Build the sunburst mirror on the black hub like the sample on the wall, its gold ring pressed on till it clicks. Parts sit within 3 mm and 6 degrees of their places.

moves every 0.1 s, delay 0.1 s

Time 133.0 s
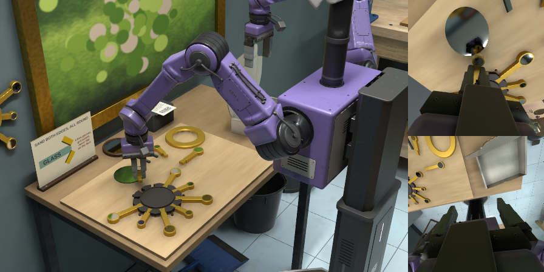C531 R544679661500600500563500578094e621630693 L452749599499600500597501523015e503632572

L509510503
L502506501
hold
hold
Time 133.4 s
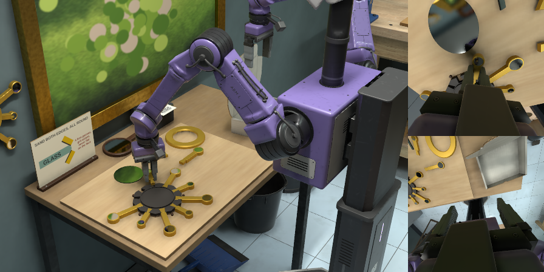C531 R543679661500600500563500578094e621630693 L456752600500600500596500529015e503633573

hold
L501501500
L501502500
L501504499
L501506499
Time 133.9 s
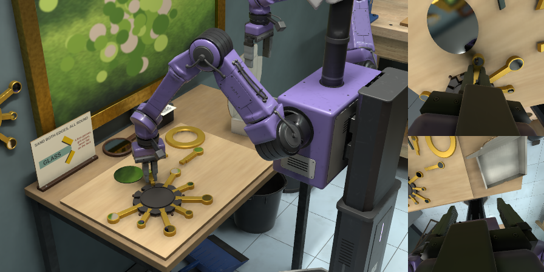C531 R543679661500600500563500578094e621630693 L456752600500600500596500529015e503633573

L500509500
L500510500
L500508501
L500505500
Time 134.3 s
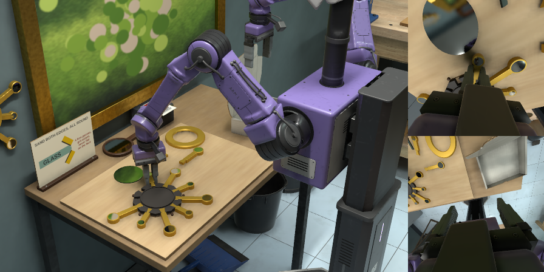C531 R543679661500600500563500578094e621630693 L457755600500600500596500529015e501635574

hold
hold
hold
L500500500500500500510
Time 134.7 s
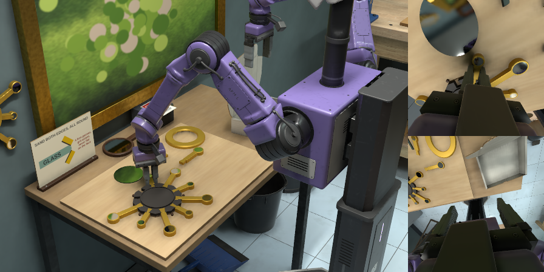C531 R543679661500600500563500578094e621630693 L457756600500600500596500529015e501635574

L500500500500500500506
hold
hold
hold
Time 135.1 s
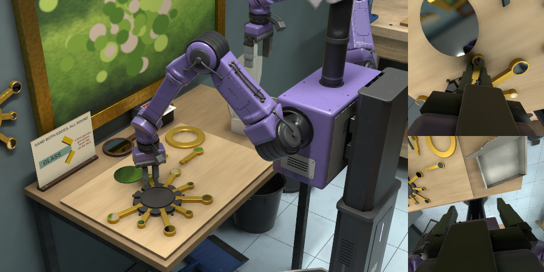C531 R543679661500600500563500578094e621630693 L457756600500600500596500529021e501635574

hold
L500496500
L500490500
L500481501
L501476503
